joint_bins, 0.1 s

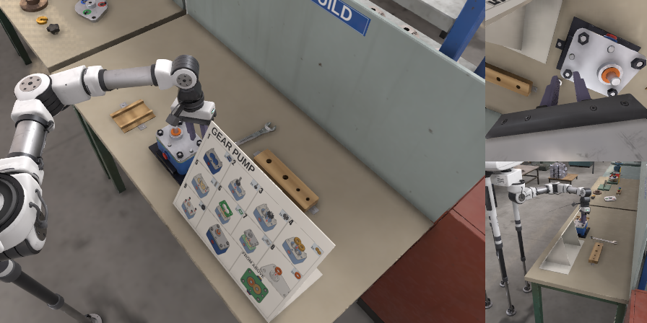R joints -64 88 83 102 83 92 108, 733 89 121, 0 -16 -99, -56 82 -13, 27. Torso joints 660. Base. Camera 372 -506 998, 38 42 -82, 77 -63 3

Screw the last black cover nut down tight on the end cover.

126 133 122 130 122 133 126 64 128 128 128 128
